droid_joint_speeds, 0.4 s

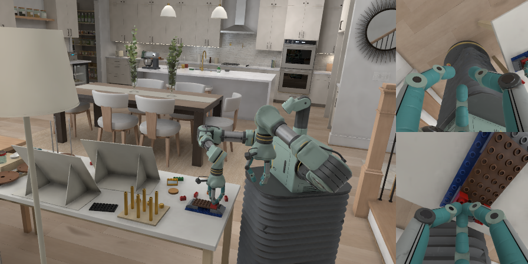R joints 91 25 -95 119 -124 104 2, 397 -62 66, 0 0 -100, -50 -86 0, 0, tips 0 -8 146, 5 3 147, -7 4 147. L joints 130 56 -88 118 -105 140 -13, 330 270 342, 0 0 -100, 87 -48 0, 24, tips 0 19 147, 18 -10 147, -18 -10 147. Torso joints 207. Base. Camera 799 1227 833, -22 -93 -29, -98 21 5

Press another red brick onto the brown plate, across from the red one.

[0.10, 0.06, 0.03, 0.01, 0.10, 0.03, -0.16, 0.87, 0.000, -0.036, 0.008, 0.043, 0.025, 0.012, -0.039, 0.020, 0.013, 0.00, 0.00, 0.00, 0.00, 0.00, 0.00, 0.00, 0.83, 0.000, 0.000, 0.000, 0.000, 0.000, 0.000, 0.000, 0.000, 0.000, 0.000, 0.000, 0.000, 0.000]
